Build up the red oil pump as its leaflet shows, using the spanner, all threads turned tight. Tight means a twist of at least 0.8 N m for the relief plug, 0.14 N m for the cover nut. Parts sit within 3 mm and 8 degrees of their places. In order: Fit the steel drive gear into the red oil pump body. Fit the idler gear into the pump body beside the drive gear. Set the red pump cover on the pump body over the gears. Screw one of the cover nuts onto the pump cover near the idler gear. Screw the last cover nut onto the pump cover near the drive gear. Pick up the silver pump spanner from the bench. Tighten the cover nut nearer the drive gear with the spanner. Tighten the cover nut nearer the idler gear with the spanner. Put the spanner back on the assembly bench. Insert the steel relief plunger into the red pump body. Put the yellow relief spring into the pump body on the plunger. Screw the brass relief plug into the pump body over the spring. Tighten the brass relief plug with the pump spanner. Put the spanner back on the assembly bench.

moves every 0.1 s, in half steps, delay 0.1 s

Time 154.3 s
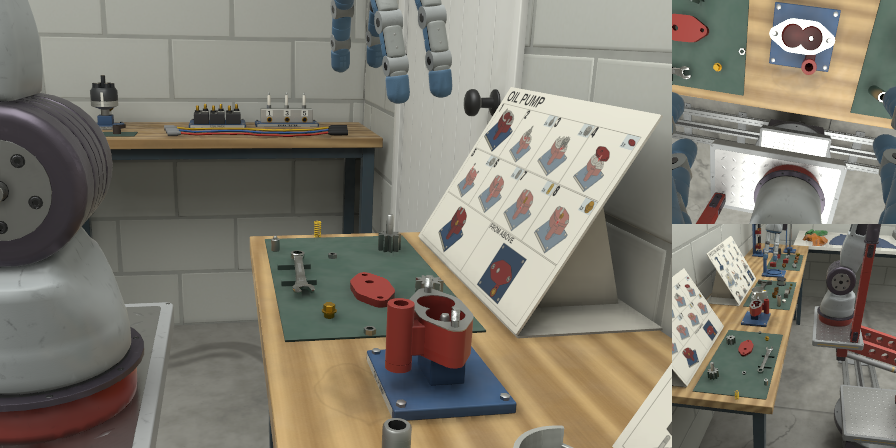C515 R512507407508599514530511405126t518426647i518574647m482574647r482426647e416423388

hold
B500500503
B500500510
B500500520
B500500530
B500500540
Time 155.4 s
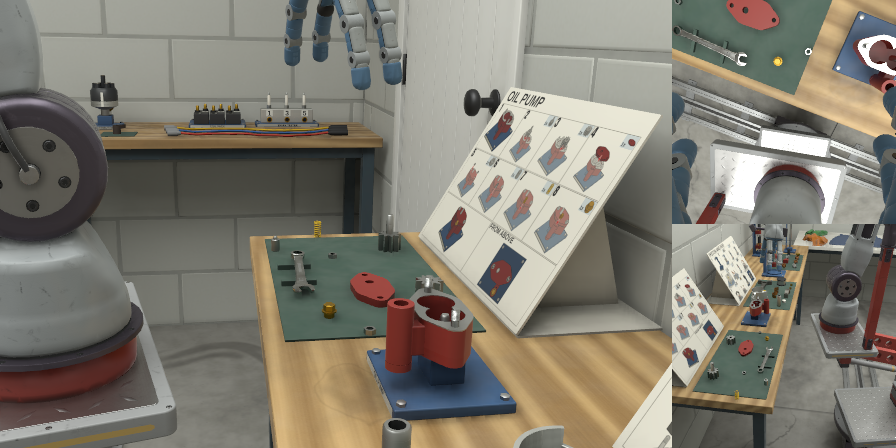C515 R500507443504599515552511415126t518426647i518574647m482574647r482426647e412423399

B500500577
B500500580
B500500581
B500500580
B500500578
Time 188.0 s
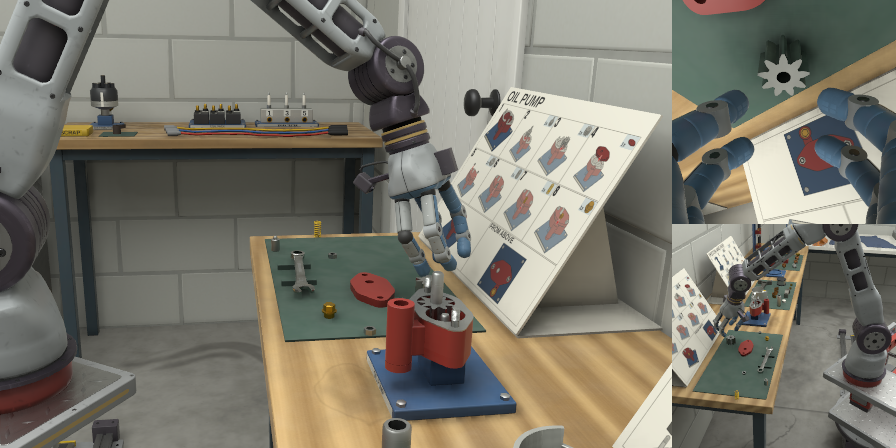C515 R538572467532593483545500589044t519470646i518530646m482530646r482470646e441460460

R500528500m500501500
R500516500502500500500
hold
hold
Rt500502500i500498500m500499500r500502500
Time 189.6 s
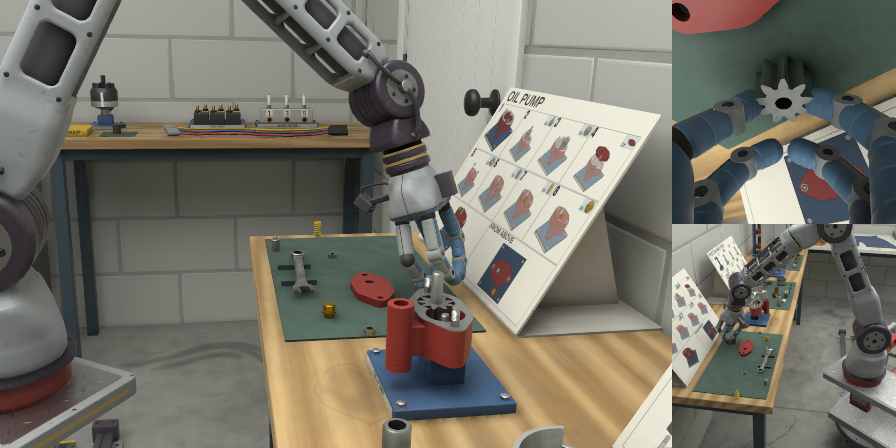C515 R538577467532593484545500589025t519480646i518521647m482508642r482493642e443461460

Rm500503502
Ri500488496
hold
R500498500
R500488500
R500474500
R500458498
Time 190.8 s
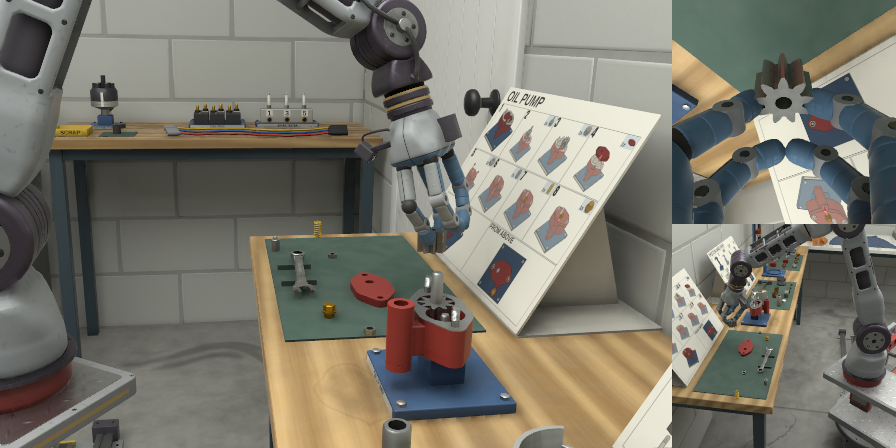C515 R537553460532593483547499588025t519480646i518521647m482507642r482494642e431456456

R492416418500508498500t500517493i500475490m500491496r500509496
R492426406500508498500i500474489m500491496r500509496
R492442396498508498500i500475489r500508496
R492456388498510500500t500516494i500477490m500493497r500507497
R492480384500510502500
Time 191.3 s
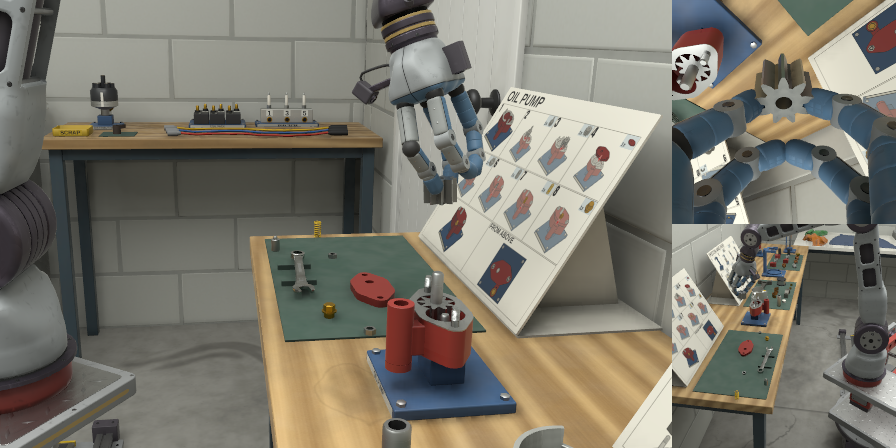C515 R534535434532593481554498584024t519480646i518520647m482507641r482495642e422454449

R492500384500510504500
R492532392498508504500t500515494i500478491m500494497r500506497
R492558404498506504500t500514495m500494498
R494572430m500495498r500505498
R498574456500502500500
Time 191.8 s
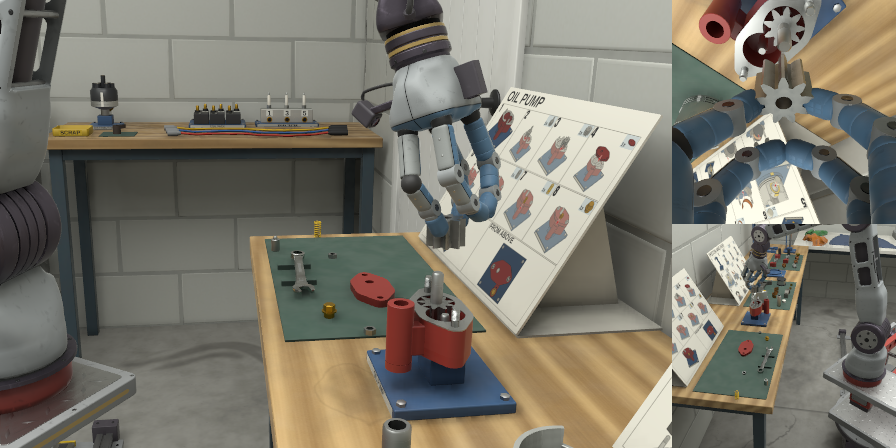C515 R532543408529594479559500581024t519480646i518520647m482507642r482495642e426455444

R498562478i500479492
R498544490
R500522498
hold
Rt500513495i500480492m500496498r500504498
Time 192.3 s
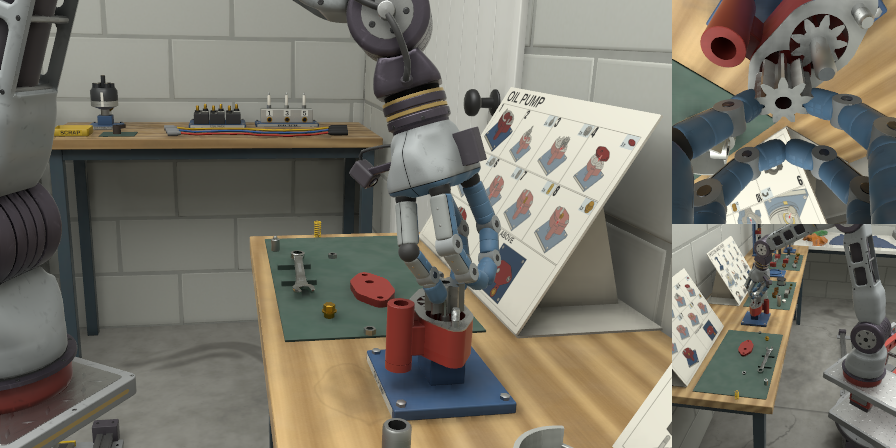C515 R532555404529593479560500580024t519480646i518520647m482507642r482495642e431456441

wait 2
R502502500502500502500
R504504500504498504500
R504506500
R500508500
R500510500
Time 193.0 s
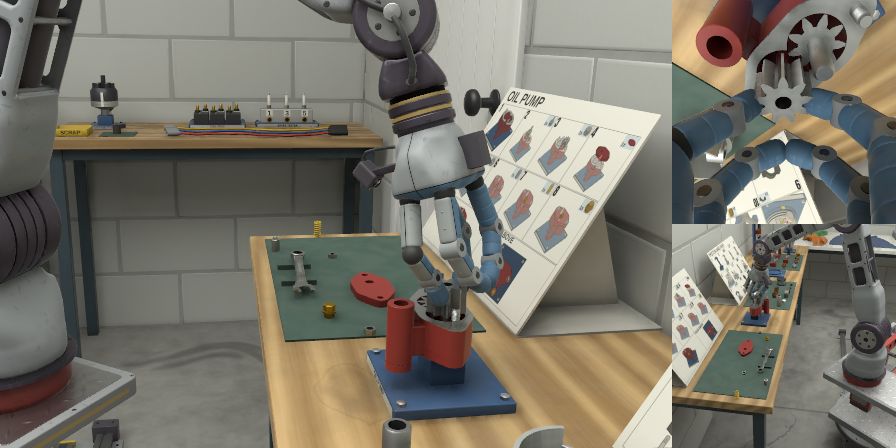C515 R532556404527594481559499581024t519480646i518520647m482507642r482495642e433457440

R500510500
R500510500
R500510500
R500510500
R500506500
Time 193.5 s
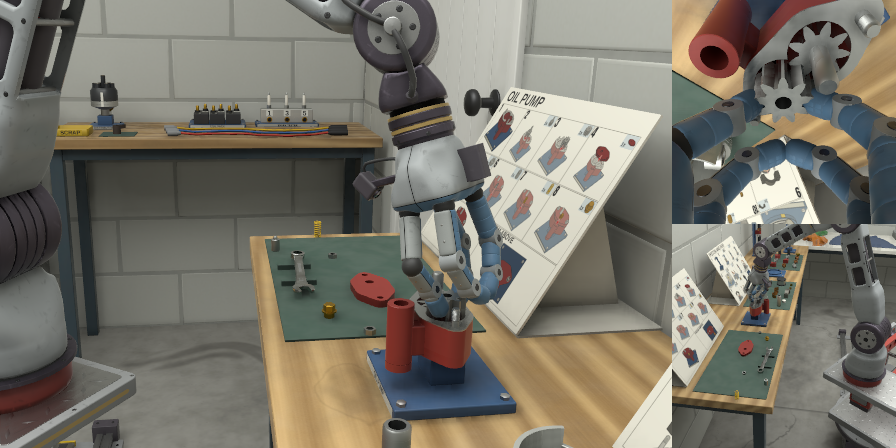C515 R532559404527594481559499581024t519480646i518520647m482507642r482495642e434457440

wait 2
Rt500507498i500490497m500498499r500502499
Rt500501500i500499500m500499500r500501500
Rt500499500i500501500m500501500r500499500
R500502500
Rt500499500i500501500m500501500r500499500
Rt500499500m500501500r500499500
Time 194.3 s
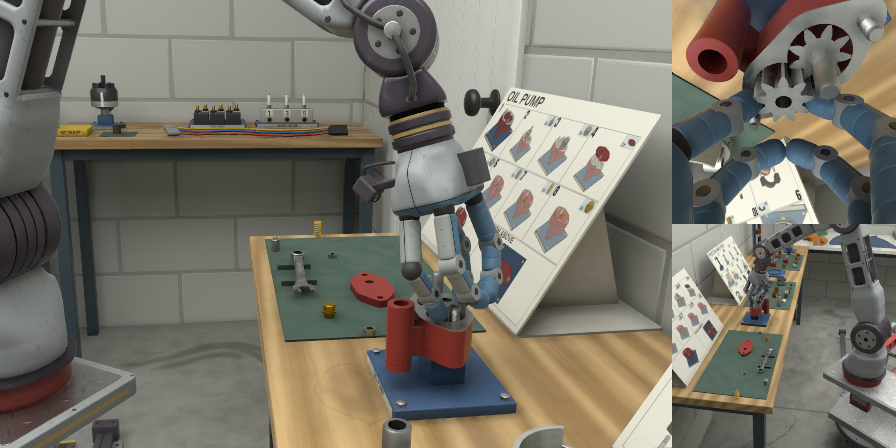C515 R532559404527594481559499581028t519478647i518522647m482508642r482493642e434458440

Rt500495500i500505500m500506501r500494501
Rt500493500i500506500m500512503r500486503
Rt500492499i500507499m500514503r500485503
Rt500494500m500512503r500487503
Rt499500500i500504500r500492502
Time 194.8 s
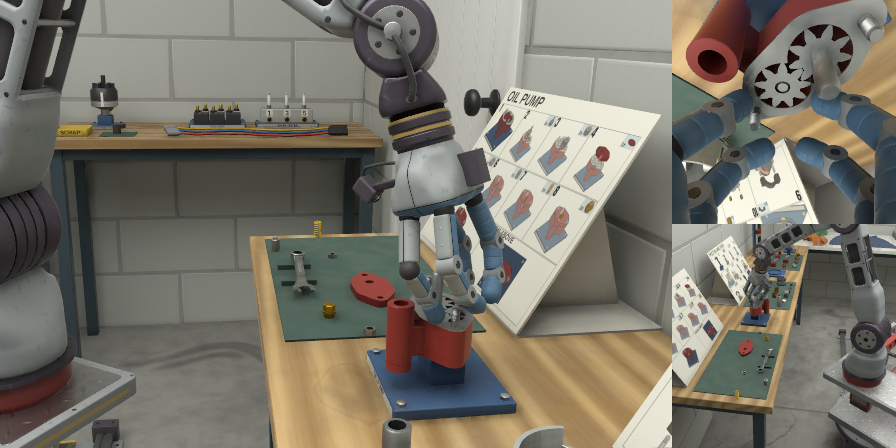C515 R532560404527594481559499581040t519471646i518527646m482520645r482481645e434458440

Rt500503500m500504501
Rt500504501
Rt500503500
Ri500500501r500499500
hold
R500492500t500496500i500504500m500505500r500495500
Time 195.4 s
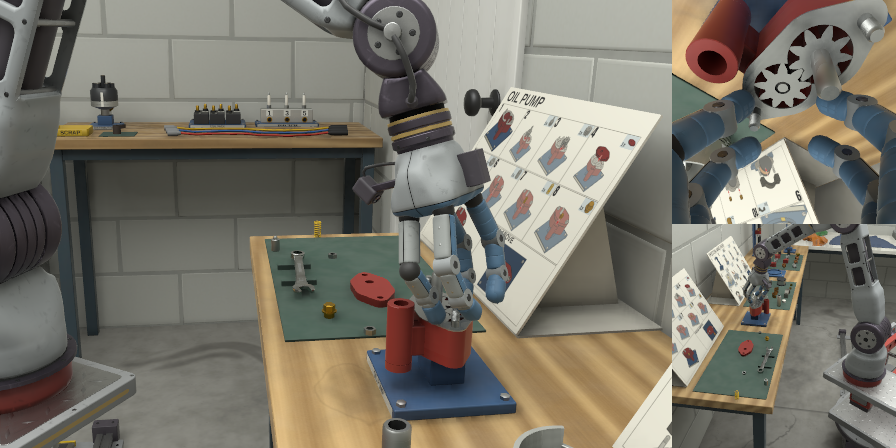C515 R532560404527594481559499581039t518474646i518529646m482525646r482475646e434458440

R500476502t500492500i500508500m500509500r500492500
R496458516498494500500t500489500i500510500m500511500r500489500
R490448542496488500500t500489500i500510500m500512500r500488500
R482460572496480496500t500489500i500510500m500512500r500488500
R474484600494470492500t500489500i500511500m500512500r500488500
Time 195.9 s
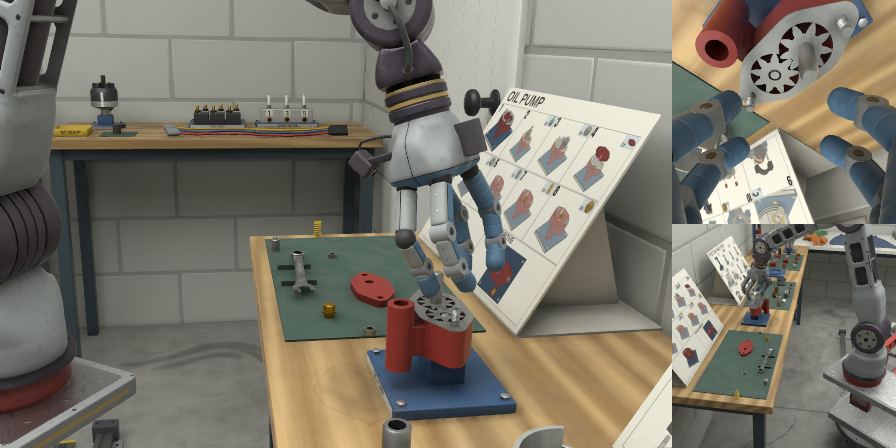C515 R531552408528594481555500583059t518464646i518538647m482535646r482465647e429456442

R470508614492462494500t500488500i500511500m500512500r500488500
R470526618494456500500t500488500i500512500m500512500r500488500
R474536616498454508500t500490500i500510500m500511500r500489500
R474540614502454518500
R476544612504454530500t500497500
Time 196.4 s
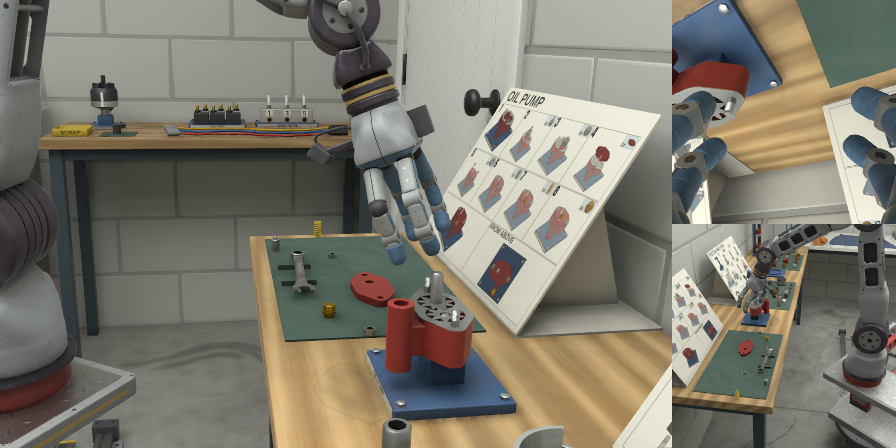C515 R525554438535593487523505597092t518446647i518554647m482553647r482447647e418453449

R478548612506456540500
R480550606506464542500
R482546594504472536500
R486536576502482526500
R488526554502490514500
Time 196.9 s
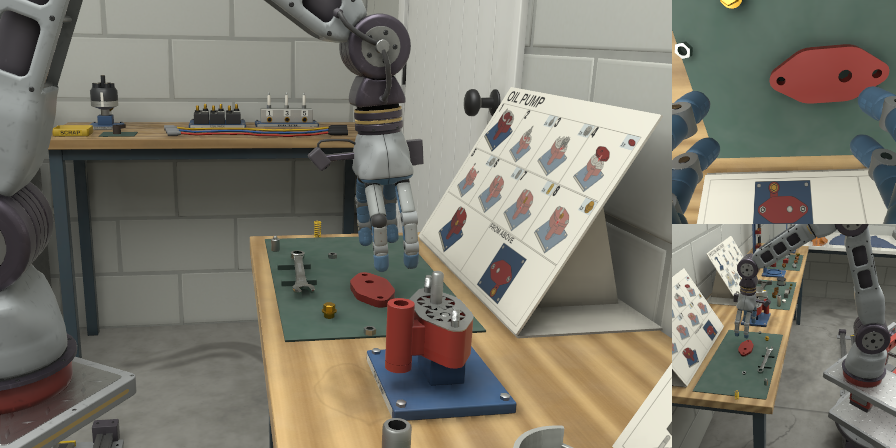C515 R518568469504600499484502599098t518443647i518557647m482556646r482444647e435458457

R494516532502496506500
hold
hold
hold
hold
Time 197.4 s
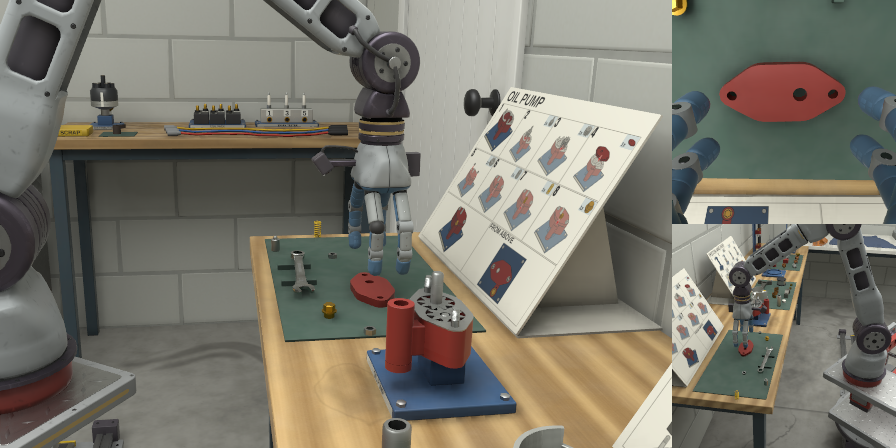C515 R516570475500600500481500598098t518443647i518557647m482556646r482444647e437459458

R494512498t500502500i500498500m500499500r500501500
R492526496
R492538496
R494544498m500499500r500501500
R496540500
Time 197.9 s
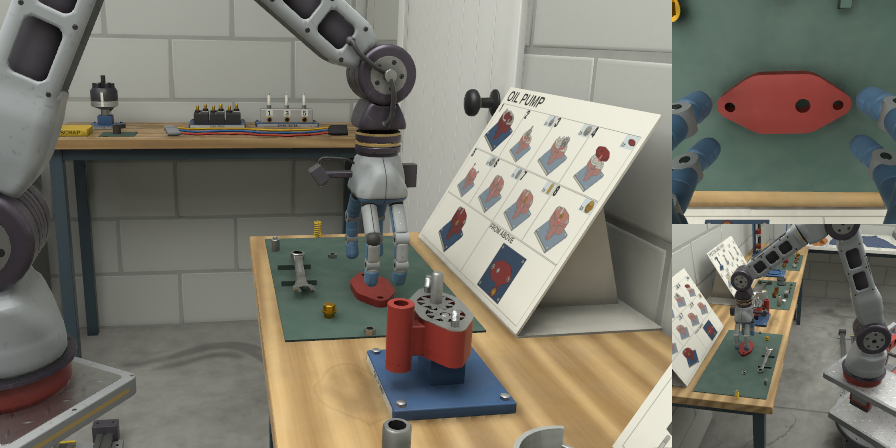C515 R515575474500600500481500598095t518445647i518556647m482556646r482444647e438459459

R500528500
R500514500
hold
hold
Rt500501500i500499500m500498500r500501500
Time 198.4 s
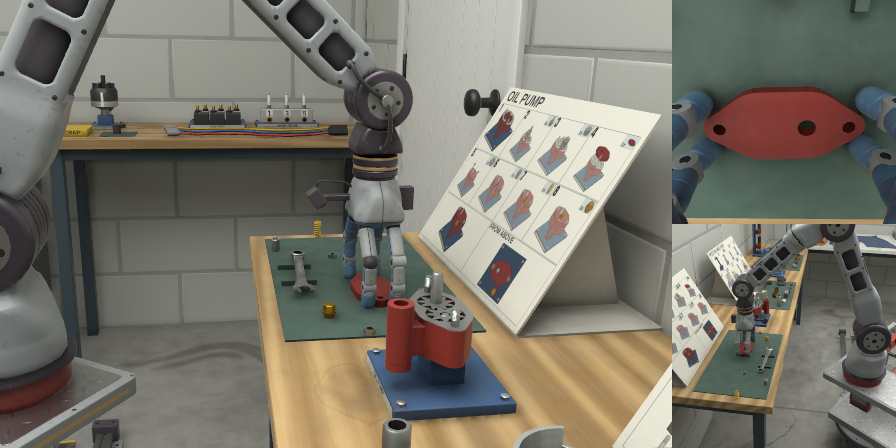C515 R515582474500600500481500598094t518445647i518555647m482555646r482445647e441460459

Rt500504500i500495500m500494500r500505500
Rt500508500i500492500m500491500r500508500
Rt500510500i500490500m500494500r500510500
Ri500495500m500499500r500501500
Rt500495500i500500499r500498500
Rt500503501i500488500m500485500r500514500
Rt500513499i500474497m500471497r500528497
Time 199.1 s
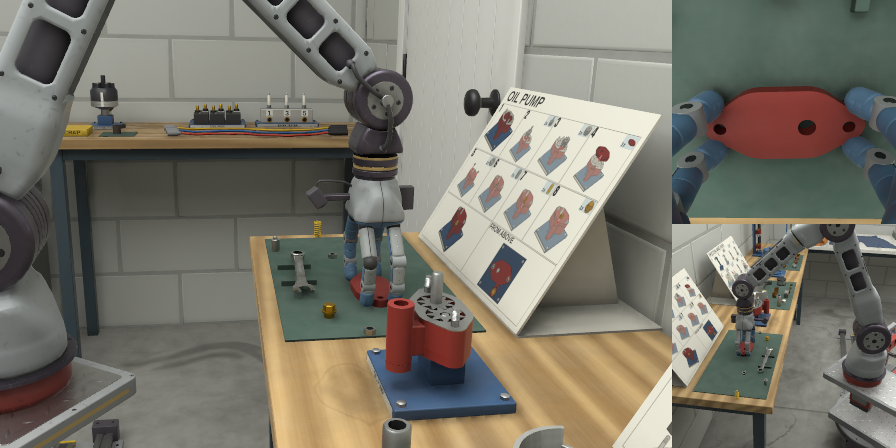C515 R515582474500600500481500598082t519451647i518548646m482551646r482449647e441460459

Rt500524497i500463493m500461493r500539493
Rm500466494r500535494
Ri500467494m500468494
Rt498518498i500471495m500472495r500531495
Rt498514499i500476497m500477497r500526497
R500498500t498509500i500482499m500483499r500519499
R500488500t498508500i500485499m500486499r500517499
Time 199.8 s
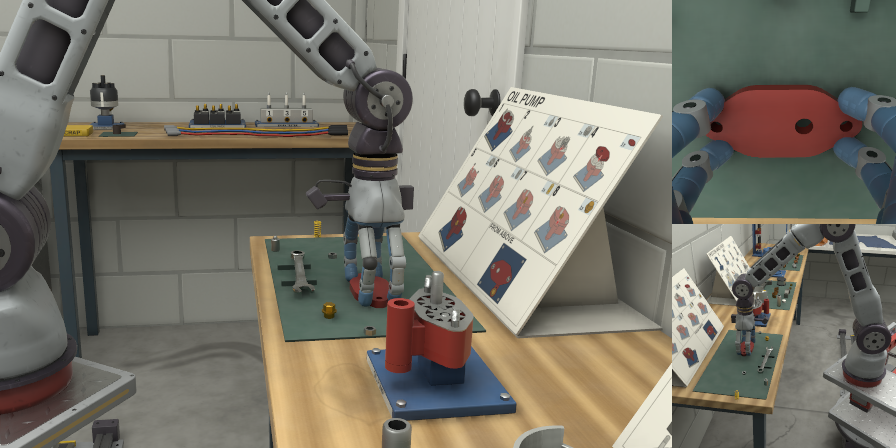C515 R515582474500600500481500598074t520454647i518544646m482544646r482454647e441460459

R500474498t498507500i501486499m501487499r501515499
R502456490502502494500t498508500i501484499m501485499r501517499
R504440478502502486500t498511500i501482498m501483498r501520498
R506426452504502472500i501480498m501482498r501521498
R510422426504502462500t498512500i501479498m501481498r501522498
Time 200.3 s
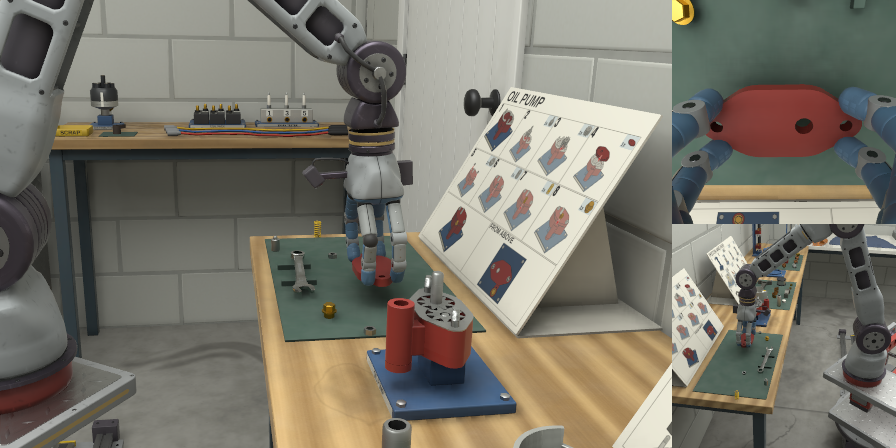C515 R516569469511599502482500598076t520453647i518544647m482544647r482454647e430456455

R514426406500502462500t498512499i501479497m501481498r501522498
R520438396496502470500i501479497m501480498r501522498
R522446388492504486500i501479497m501480497r501522497
R524454384492504502500i501479498m501480498r501522498
R528462380494502522500i501480498m501481498r501521498
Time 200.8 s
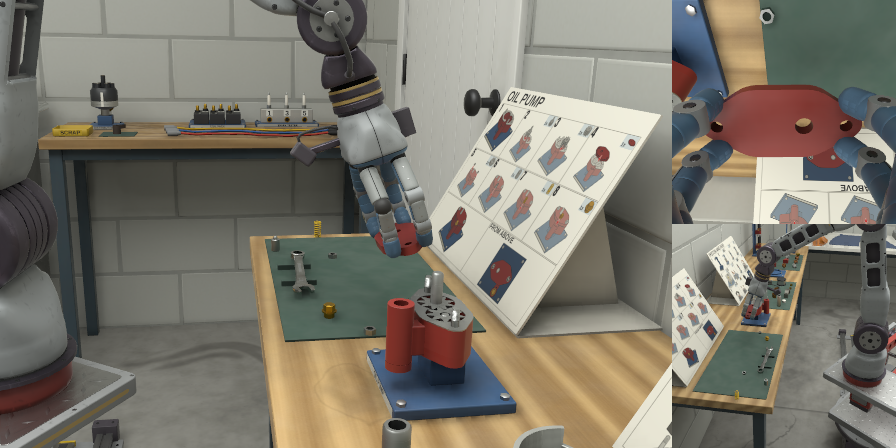C515 R521554444531595499485506599075t520453647i518544647m482544647r482454647e416452449

R530472380498502538500t498511500i501481498m501482498r501521498
R530484390500502540500i501481498m501482498r501520498
R526498404502502534500t498510500i501481498m501483498r501520498
R518510430502502522500i501481497m501482498r501520498
R510518456502500510500t498512499i502480497m502481498r502522498
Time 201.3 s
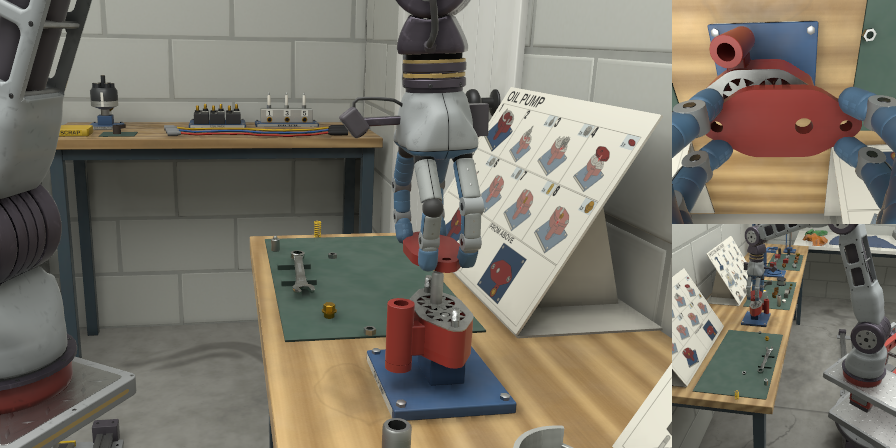C515 R527550415502600500486501599075t520453647i518544647m482544647r482454647e436458440

R504512480i502479497m502481498r502522498
Ri502480498m502481498r502522498
Ri502480498m502481498r502522498
Ri502480498m502482498r502521498
Rt498511500i502481498m502482498r502521498
R502500502i502481498m502482498r502520498
R502502502500498500500i502481498m502483498r502520498
